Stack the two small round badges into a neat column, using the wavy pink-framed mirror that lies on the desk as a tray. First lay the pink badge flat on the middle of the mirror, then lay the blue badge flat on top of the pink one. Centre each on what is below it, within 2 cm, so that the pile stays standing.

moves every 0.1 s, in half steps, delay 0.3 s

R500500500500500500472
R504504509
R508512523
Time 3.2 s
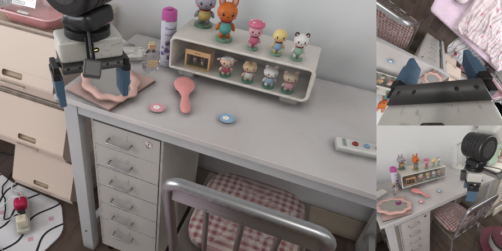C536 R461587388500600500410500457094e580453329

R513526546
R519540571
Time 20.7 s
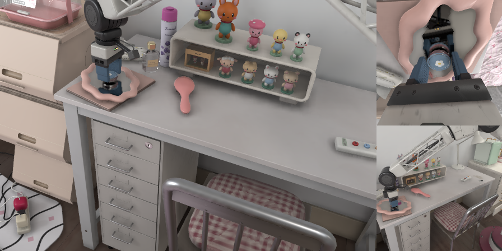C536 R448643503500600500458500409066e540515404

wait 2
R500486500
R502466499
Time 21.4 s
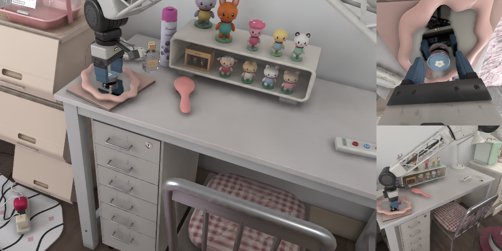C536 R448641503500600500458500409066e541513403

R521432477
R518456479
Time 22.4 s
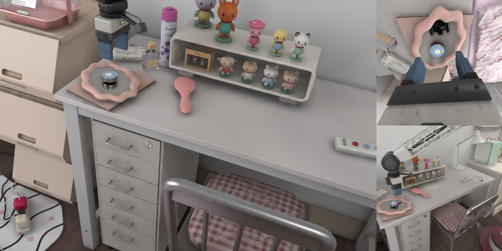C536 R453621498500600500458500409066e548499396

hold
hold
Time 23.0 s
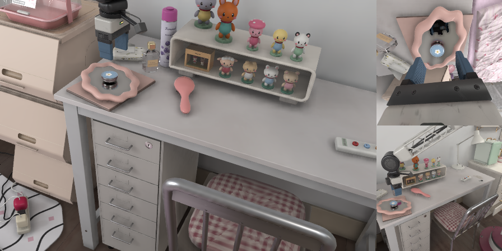C536 R453621498500600500458500409066e548499396

done
